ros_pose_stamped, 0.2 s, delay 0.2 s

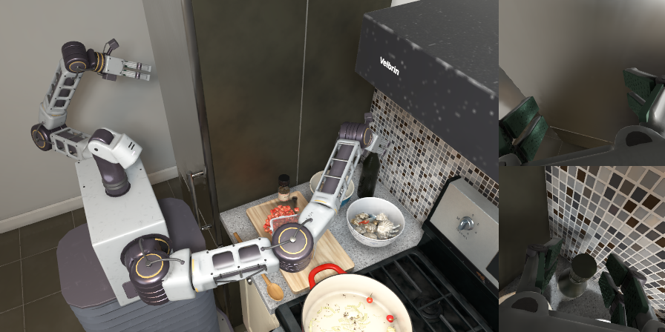R 867 -49 255, 69 32 -65, 43 -91 0, 66. L 213 460 448, 82 19 -54, 37 -89 25, 112. Camera 49 -896 1192, 28 68 -68, 91 -41 -3
right_pose: {position: {x: 0.8665, y: -0.0487, z: 0.2553}, orientation: {x: -0.886, y: -0.198, z: -0.410, w: 0.090}}
right_gripper: {position: 0.0656}
left_pose: {position: {x: 0.2132, y: 0.4601, z: 0.4477}, orientation: {x: 0.846, y: 0.228, z: 0.481, w: 0.018}}
left_gripper: {position: 0.1120}

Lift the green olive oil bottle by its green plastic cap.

right_pose: {position: {x: 0.8731, y: -0.0452, z: 0.2477}, orientation: {x: -0.885, y: -0.198, z: -0.412, w: 0.090}}
left_pose: {position: {x: 0.2127, y: 0.4597, z: 0.4479}, orientation: {x: 0.846, y: 0.228, z: 0.482, w: 0.018}}
